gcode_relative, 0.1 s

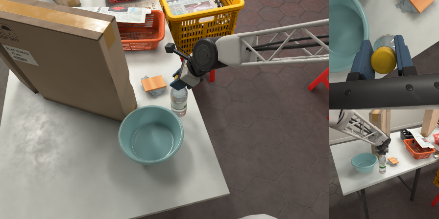R 1076 -102 946, 55 14 -82, 25 -97 0, 31. Camera 831 368 1597, 30 -45 -84, -87 -49 -4

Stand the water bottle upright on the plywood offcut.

G91 G1 X1.4 Y0.1 Z14.0 A0.0 B0.0 C0.0 S0.1
